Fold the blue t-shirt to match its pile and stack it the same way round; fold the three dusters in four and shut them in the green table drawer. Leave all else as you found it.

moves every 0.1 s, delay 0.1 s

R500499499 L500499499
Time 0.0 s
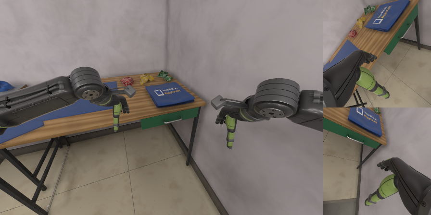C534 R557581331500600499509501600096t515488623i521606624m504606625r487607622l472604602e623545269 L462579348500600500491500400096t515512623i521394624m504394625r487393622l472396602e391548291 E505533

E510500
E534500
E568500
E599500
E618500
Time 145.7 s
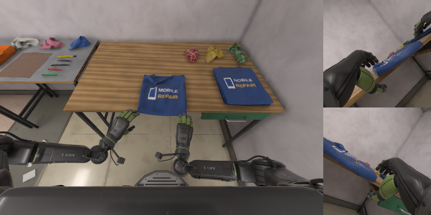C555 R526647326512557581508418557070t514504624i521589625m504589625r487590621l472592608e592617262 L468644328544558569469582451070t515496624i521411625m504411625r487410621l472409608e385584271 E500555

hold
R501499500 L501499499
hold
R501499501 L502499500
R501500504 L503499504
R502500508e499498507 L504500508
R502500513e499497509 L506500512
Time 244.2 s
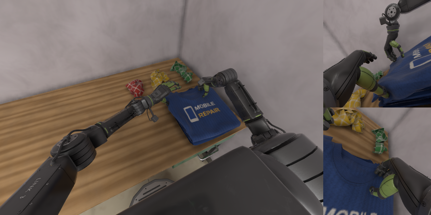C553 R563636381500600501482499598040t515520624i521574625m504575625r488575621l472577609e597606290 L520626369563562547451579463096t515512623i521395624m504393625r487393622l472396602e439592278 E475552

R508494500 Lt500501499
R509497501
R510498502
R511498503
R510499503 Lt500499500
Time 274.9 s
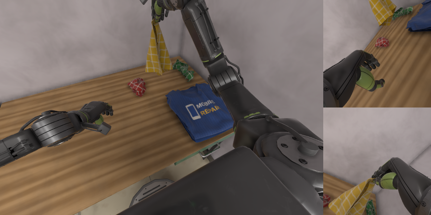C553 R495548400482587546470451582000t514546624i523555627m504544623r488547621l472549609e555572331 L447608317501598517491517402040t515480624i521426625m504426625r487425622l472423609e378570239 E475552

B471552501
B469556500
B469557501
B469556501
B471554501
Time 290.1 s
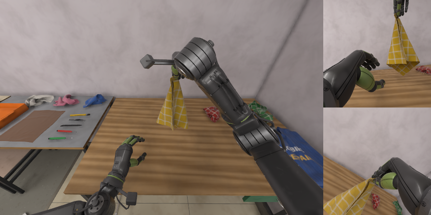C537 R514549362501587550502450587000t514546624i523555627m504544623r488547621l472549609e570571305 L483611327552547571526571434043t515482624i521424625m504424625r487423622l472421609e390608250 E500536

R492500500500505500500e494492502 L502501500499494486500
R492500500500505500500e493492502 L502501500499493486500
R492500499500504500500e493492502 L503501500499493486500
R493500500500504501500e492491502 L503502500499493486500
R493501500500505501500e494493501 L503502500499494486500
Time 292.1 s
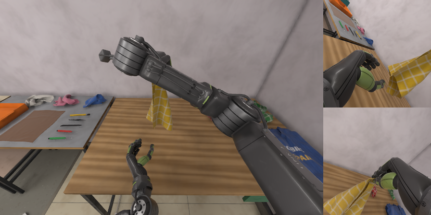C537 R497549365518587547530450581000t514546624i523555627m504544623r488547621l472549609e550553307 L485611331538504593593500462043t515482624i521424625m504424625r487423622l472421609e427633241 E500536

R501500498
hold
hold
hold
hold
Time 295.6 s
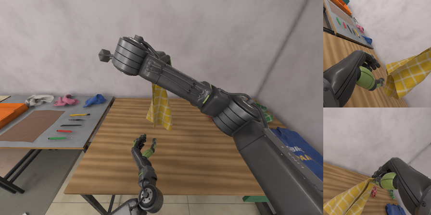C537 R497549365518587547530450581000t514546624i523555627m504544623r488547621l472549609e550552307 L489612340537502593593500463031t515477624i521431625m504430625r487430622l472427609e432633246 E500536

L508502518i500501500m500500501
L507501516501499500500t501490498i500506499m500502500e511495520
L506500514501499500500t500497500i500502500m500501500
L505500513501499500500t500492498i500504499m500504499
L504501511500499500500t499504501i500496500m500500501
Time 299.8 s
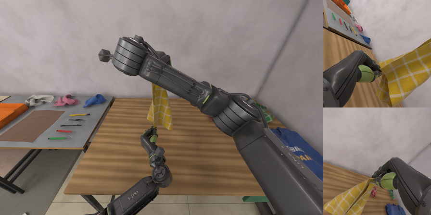C537 R497549365518587547530450581000t514546624i523555627m504544623r488547621l472549609e550552307 L494613356532500595595500468000t514455624i522449626m504452625r487453621l473451609e443631258 E500536

R507505499500498502500 L489498501495503502500
R510507499499496502500 L483498502491505503500
R513509499499495502500 L479497503489507505500e475494508
R514509499498495503500 L480495504489508506500e472491511
R514509500498495504500e521509500 L483495504490508507500e474489512
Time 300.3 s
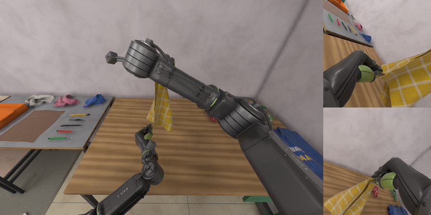C537 R500552365513588546527452584000t514546624i523555627m504544623r488547621l472549609e556556307 L487612357538512592592500462000t514454624i522449626m504452625r487453621l473451609e435630258 E500536

R513509500498495503500e523505499 L484494504491509508500
R513509499499496503500e523507498 L485494505492509509500t507463477
R512508498499495503500e518510498 L485493505492509509500
R512509499498495503500e518513497 L486493505492509508500
R512509499498495504500e516512497 L487493505492509508500
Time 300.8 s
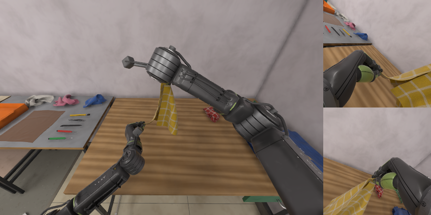C537 R507557366503589545522456587000t514546624i523555627m504544623r488547621l472549609e567559306 L479610360549534581584506447000t514453623i522449626m504451625r487453621l473451609e420623262 E500536

R512507499498496504500 L488492505492509509500
R512509499498496503500 L490493504491509509500
R512508499499495503500 L491491504492509508500
R512508499499495503500 L493492504492509508500
R511507499498495503500 L495491503492509509500
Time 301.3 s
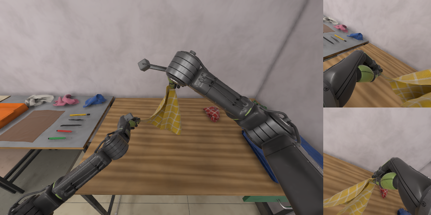C537 R512561366494591541517460590000t514546624i523555627m504544623r488547621l472549609e577565304 L473606363555552565573509432000t514452623i522449626m504451625r487453621l473451609e408613268 E500536

R510507498498496503500 L497491503493509510500
R511507498498497503500 L499491503494508511500
R511507499498497503500 L501490502496508512500
R510507499498497502500 L501489502497508512500
R510507499498497502500 L501489502497508513500
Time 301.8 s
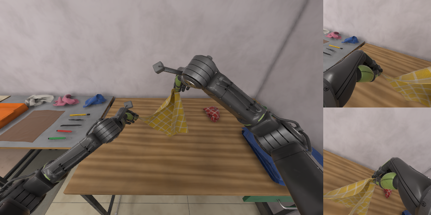C537 R518565366486592537512465593000t514546624i523555627m504544623r488547621l472549609e584570301 L472602364552569550559513420000t514452623i522448626m504451625r487453621l473451609e404602276 E500536

R509507499498497502500 L501488502497507513500
R510507500498497502500 L501487502497507513500
R509507499498497502500 L502487502497508512500e504479517
R510506499497498503500e502509497 L502486501497508512500
R509506499497498503500 L501485501497507513500
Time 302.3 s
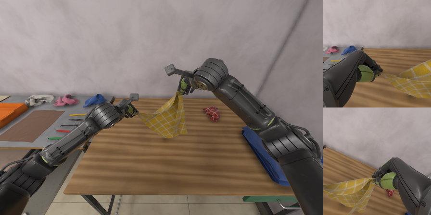C537 R522569367481593532508469595000t514546624i523555627m504544623r488547621l472549609e590573298 L472596366541583539542520412000t513452623i522448626m504451625r487453621l473451609e403592283 E500536

R509507499498497502500 L501485501497507513500
R509506499498497502500 L502484501497508512500
R509506499498498502500 L502484501497508512500
R508506499498498502500 L502484501498508513500
R508506499498497502500 L501483501498507513500
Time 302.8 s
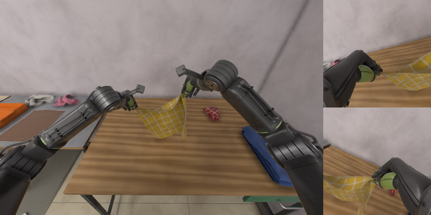C537 R527572367475593527505474596000t514546624i523555627m504544623r488547621l472549609e594576295 L471588367525592529524523406000t513451623i522448626m504451625r487453621l473451609e405582290 E500536

R507506499498497502500 L502483500497507512500
R508506499497497502500 L502482500497508512500
R507505499497497502500 L502482500497507512500
R505504499498498502500 L502485499498506510500
R504503498 L501490498498504507500
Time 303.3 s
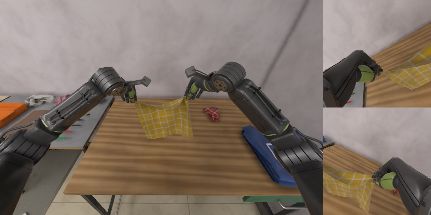C537 R530575367471593521501478598000t514546624i523555627m504544623r488547621l472549609e597578293 L471579368506597522505522403000t513451623i522449626m504451625r487453621l473451609e409572295 E500536

L500495498499502504500
R500500498 L500498498
hold
hold
hold
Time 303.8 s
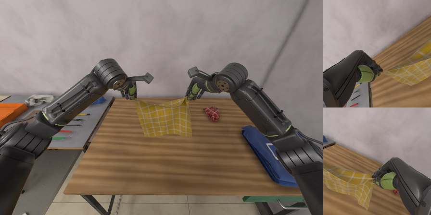C537 R531576367470593520501479598000t514546624i523555627m504544623r488547621l472549609e598579292 L471576367500598521500521402000t513451623i522449626m504451625r487453621l473451609e411568297 E500536

hold
hold
R499500498
hold
hold
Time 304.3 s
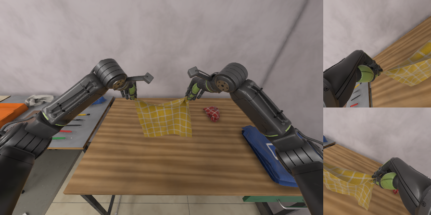C537 R531576367470593520501479598000t514546624i523555627m504544623r488547621l472549609e598579292 L471576367500598521500521402000t513451623i522449626m504451625r487453621l473451609e411568297 E500536

hold
hold
hold
hold
R500501493 L500501493
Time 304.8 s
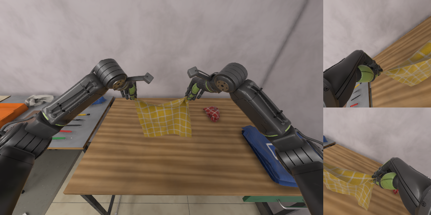C537 R531576367470593520501479598000t514546624i523555627m504544623r488547621l472549609e598579292 L471576367500598521500521402000t513451623i522449626m504451625r487453621l473451609e411568297 E500536

R500502488499500500500 L500501488
R500502481498500499500 L500501481499501500500
R499502477 L499502477498500500500t507466478e497502498
R499502475498500499500 L498502475498500500500e495501497
R499503475498500498500 L499502474498500500500
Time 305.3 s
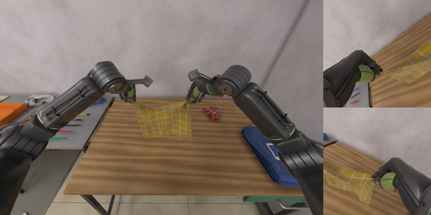C537 R531577360470594519501481598000t514547624i523555627m504544623r488547621l472549609e600580290 L471576361500598520500520402000t513451623i522449626m504451625r487453621l473451609e408569295 E500536

R499503475498500498500 L499502475498500500500
R499504475498500498500 L499503475497500500500
R500503475498500498500 L500502475
R500503475498500499500 L500502475498500500500
R500502475498500499500 L499502475498500500500
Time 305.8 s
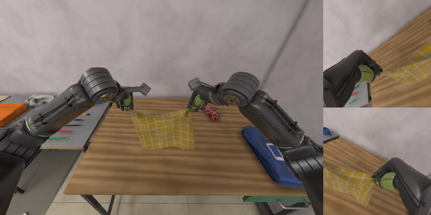C537 R531578348474595516500484599000t514547624i523555627m504544623r488547621l472549609e602580288 L470578348500599516500516401000t513451623i522448626m504451625r487453621l473451609e405570293 E500536

R499502475497500498500 L499502475497500500500e494495497
R499503475 L499502475e492489496
R499503475498500498500 L499502475498500500500e490487495
R500503474498500498500 L500502475498500500500e490487495
R499503475498500499500e505494498 L500501475498500500500e492488495
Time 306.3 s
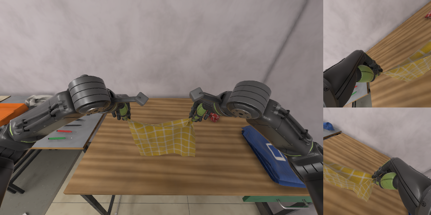C537 R531580335476596512500487599000t514547624i523555627m504544623r488547621l472549609e604581287 L470579335500599513500513401000t513451623i522448626m504451625r487453621l473451609e400566291 E500536

R499503475498500499500e509488497 L500501475498501500500e493489495
R500502476498500498500e509486498 L500502476497501500500e493489495
R500502480498500499500e506490498 L499502480e495490496
R500501485498500499500e504494499 L499501485e497494497
R500501491e500498500 L500501492499500500500e499499499
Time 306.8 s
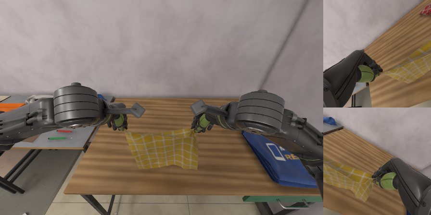C537 R531581323479597510500490600000t514547624i523555627m504544623r488547621l472549609e608575286 L469580324500600510499510400000t513451623i522448626m504451625r487453621l473451609e395559288 E500536

Re500501500
hold
L501499498
hold
hold
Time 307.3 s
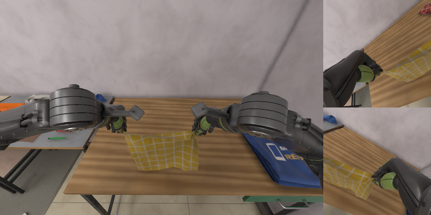C537 R531581321480598508500491600000t514547624i523555627m504544623r488547621l472549609e609573286 L469580322500600509499509400000t513451623i522448626m504451625r487453621l473451609e395557287 E500536

hold
hold
B503497500
B509490500
B518479499
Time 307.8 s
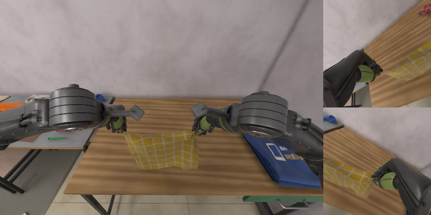C537 R532581321480598509500491600000t514547624i523555627m504544623r488547621l472549609e609573286 L469580322500600509499509400000t513451623i522448626m504451625r487453621l473451609e396557288 E500536

B527469499
B534461499
R503501500 B538456499
B538454498
B537455498
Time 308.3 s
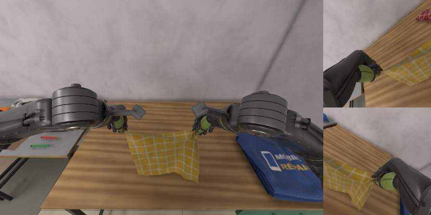C537 R532581322479597509500491600000t514547624i523555627m504544623r488547621l472549609e609573287 L469580323500600509499509400000t513451623i522448626m504451625r487453621l473451609e395557290 E500536

B534460499
B530466499
B522475499
B513486500
hold
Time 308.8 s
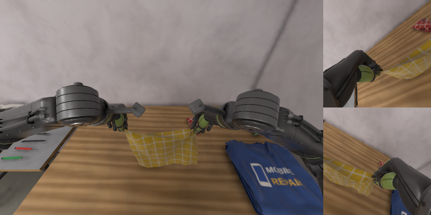C537 R531582325479597508500492600000t514547624i523555627m504544623r488547621l472549609e607573288 L468580325500600508499508400000t513451623i522448626m504451625r487453621l473451609e394558290 E500536

hold
hold
hold
hold
hold
